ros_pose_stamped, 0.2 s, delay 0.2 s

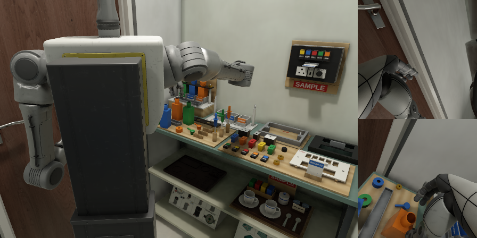R 713 -228 175, -1 0 -100, 80 60 -1, 61, tips 12 12 134, 25 89 135, 7 90 135, -11 44 71. L 204 318 441, -28 33 90, 0 -94 35, 104, tips 9 10 133, 25 -112 135, 6 -113 135, -11 -113 131. Base. Camera -701 -161 612, 92 -5 -39, -6 -100 0
right_pose: {position: {x: 0.7131, y: -0.2279, z: 0.1750}, orientation: {x: -0.446, y: -0.895, z: 0.003, w: 0.002}}
right_gripper: {position: 0.0609}
right_thumb: {thumb_x: 0.0123, thumb_y: 0.0123, thumb_z: 0.1338}
right_index: {index_x: 0.0253, index_y: 0.0893, index_z: 0.1349}
right_middle: {middle_x: 0.0072, middle_y: 0.0896, middle_z: 0.1351}
right_ring: {ring_x: -0.0109, ring_y: 0.0436, ring_z: 0.0713}
left_pose: {position: {x: 0.2044, y: 0.3177, z: 0.4411}, orientation: {x: 0.141, y: -0.175, z: -0.974, w: 0.027}}
left_gripper: {position: 0.1037}
left_thumb: {thumb_x: 0.0088, thumb_y: 0.0100, thumb_z: 0.1331}
left_index: {index_x: 0.0249, index_y: -0.1124, index_z: 0.1349}
left_middle: {middle_x: 0.0065, middle_y: -0.1126, middle_z: 0.1353}
left_ring: {ring_x: -0.0114, ring_y: -0.1132, ring_z: 0.1313}
base: {forward: 0.0000, left: 0.0000, turn_left: 0.000}

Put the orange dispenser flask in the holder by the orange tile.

right_pose: {position: {x: 0.7142, y: -0.2285, z: 0.1659}, orientation: {x: -0.446, y: -0.895, z: -0.001, w: 0.000}}
right_gripper: {position: 0.0612}
right_thumb: {thumb_x: 0.0121, thumb_y: 0.0122, thumb_z: 0.1338}
right_index: {index_x: 0.0252, index_y: 0.0894, index_z: 0.1349}
right_middle: {middle_x: 0.0071, middle_y: 0.0898, middle_z: 0.1351}
right_ring: {ring_x: -0.0109, ring_y: 0.0436, ring_z: 0.0714}
left_pose: {position: {x: 0.2042, y: 0.3176, z: 0.4412}, orientation: {x: 0.141, y: -0.175, z: -0.974, w: 0.027}}
